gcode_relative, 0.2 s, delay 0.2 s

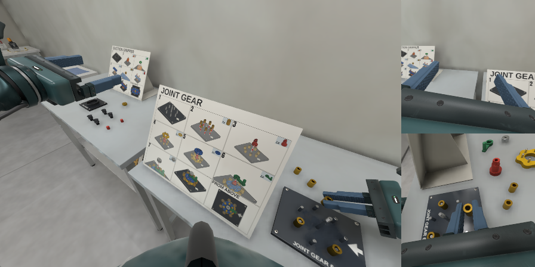R 295 -334 923, 43 69 -59, 85 -53 0, 17. L 482 256 1191, 92 -38 -7, -38 -88 -27, 110. Base. Camera 115 0 1296, 77 0 -64, 1 -100 0

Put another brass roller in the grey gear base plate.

T1 G91 G1 X0.2 Y0.4 Z-0.9 A0.0 B0.0 C0.0 S0.7
